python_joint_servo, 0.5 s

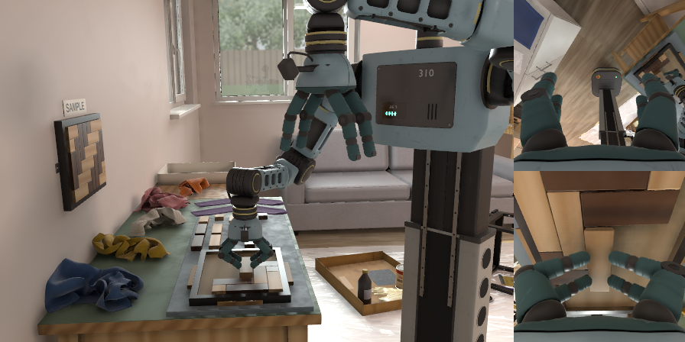R joints 8 28 -20 101 29 -98 63, 420 -256 40, 0 -1 -100, 76 -65 0, 20, tips 19 -18 108, 19 18 109, -19 18 108, -19 -18 108. L joints 104 20 -87 64 -82 102 -44, 560 109 396, 0 0 -100, 0 -100 0, 112, tips 19 66 131, 19 -66 131, -19 -66 131, -19 66 131. Torso joints 817. Camera 1074 537 491, -65 -74 -20, -75 66 -2
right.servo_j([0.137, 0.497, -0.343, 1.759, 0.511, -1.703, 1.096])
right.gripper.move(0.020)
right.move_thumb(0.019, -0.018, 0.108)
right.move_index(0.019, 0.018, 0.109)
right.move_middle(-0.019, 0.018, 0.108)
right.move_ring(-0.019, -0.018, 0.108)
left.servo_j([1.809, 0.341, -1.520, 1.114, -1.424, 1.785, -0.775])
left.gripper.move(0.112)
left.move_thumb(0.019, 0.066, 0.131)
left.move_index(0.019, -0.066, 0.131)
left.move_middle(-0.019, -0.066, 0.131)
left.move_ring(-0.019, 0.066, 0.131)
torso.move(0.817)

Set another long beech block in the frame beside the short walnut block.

right.servo_j([0.136, 0.487, -0.354, 1.735, 0.499, -1.678, 1.093])
right.gripper.move(0.005)
right.move_thumb(0.019, -0.011, 0.105)
right.move_index(0.019, 0.009, 0.103)
right.move_middle(-0.019, 0.008, 0.101)
right.move_ring(-0.019, -0.008, 0.102)
